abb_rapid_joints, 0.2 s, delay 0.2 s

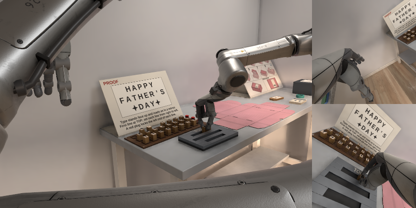R joints 88 66 -86 99 -115 63 -110, 673 -232 41, 0 0 -100, 99 -16 0, 2, tips 17 38 134, 19 65 135, 7 48 68, -11 47 60. L joints 61 71 -17 122 76 -106 54, 584 335 280, 0 0 -100, -100 0 0, 104, tips 9 10 133, 25 -112 135, 6 -113 135, -11 -113 131. Torso joints 555. Base. Camera 142 495 364, 72 -65 -25, -68 -73 -5
T_ROB_R: MoveAbsJ [88.3,65.7,-85.8,98.9,-115.2,63.3,-109.7], vmax, fine, tool0;
T_ROB_R: g_MoveTo 1.9;
T_ROB_R: Set_thumb [16.6,38.4,133.7];
T_ROB_R: Set_index [18.7,64.5,135.1];
T_ROB_R: Set_middle [7.3,48.4,68.1];
T_ROB_R: Set_ring [-10.7,47.0,60.1];
T_ROB_L: MoveAbsJ [60.9,70.8,-16.7,122.1,76.0,-105.9,53.6], vmax, fine, tool0;
T_ROB_L: g_MoveTo 103.7;
T_ROB_L: Set_thumb [8.8,9.9,133.1];
T_ROB_L: Set_index [24.9,-112.5,134.8];
T_ROB_L: Set_middle [6.5,-112.6,135.3];
T_ROB_L: Set_ring [-11.4,-113.3,131.3];
Set_torso [554.8];
Set_base [0.0,0.0,0.0];

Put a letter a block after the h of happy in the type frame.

T_ROB_R: MoveAbsJ [88.0,66.0,-85.9,100.0,-116.8,63.1,-108.3], vmax, fine, tool0;
T_ROB_R: g_MoveTo 2.5;
T_ROB_R: Set_thumb [16.6,37.4,133.8];
T_ROB_R: Set_index [18.7,65.6,135.1];
T_ROB_R: Set_middle [7.3,48.4,68.0];
T_ROB_R: Set_ring [-10.7,47.1,60.1];
